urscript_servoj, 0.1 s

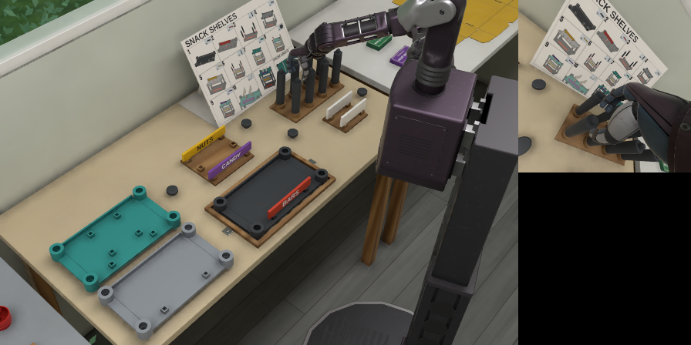R joints 43 77 -64 95 43 -50 66, 475 -450 175, 0 0 -100, 87 -50 0, 40, tips 13 13 104, 20 66 105, 5 66 105, -8 34 56, -18 33 50. Torso joints 792. Base. Camera -23 1121 1405, 26 -65 -71, -93 -38 1
servoj([0.7532, 1.3520, -1.1182, 1.6648, 0.7476, -0.8723, 1.1475])
rq_move(129)
set_thumb([0.013, 0.013, 0.104])
set_index([0.020, 0.066, 0.105])
set_middle([0.005, 0.066, 0.105])
set_ring([-0.008, 0.034, 0.056])
set_little([-0.018, 0.033, 0.050])
set_torso([0.792])
set_base([0.000, 0.000, 0.0000])

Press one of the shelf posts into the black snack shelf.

servoj([0.7484, 1.3457, -1.1202, 1.6582, 0.7399, -0.8670, 1.1524])
rq_move(127)
set_thumb([0.013, 0.013, 0.105])
set_little([-0.018, 0.033, 0.049])
set_base([0.000, 0.000, -0.0001])
